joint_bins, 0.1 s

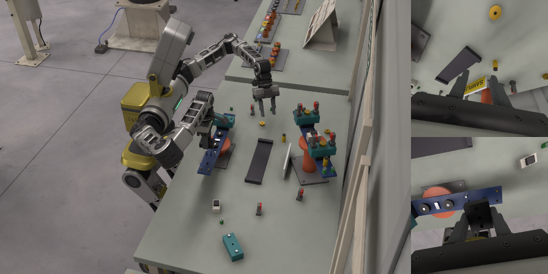R joints 121 45 -89 130 -58 95 81, 281 -138 1038, 0 -1 -100, 7 -100 1, 43. L joints 110 57 -101 107 -74 67 -9, 469 179 985, 22 -37 -90, 85 53 -1, 42. Torso joints 347. Base. Camera 743 -1414 2206, -26 72 -64, 95 30 -5

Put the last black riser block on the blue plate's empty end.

127 121 128 125 128 125 132 77 121 124 127 113 122 119 135 98 128 128 128 128
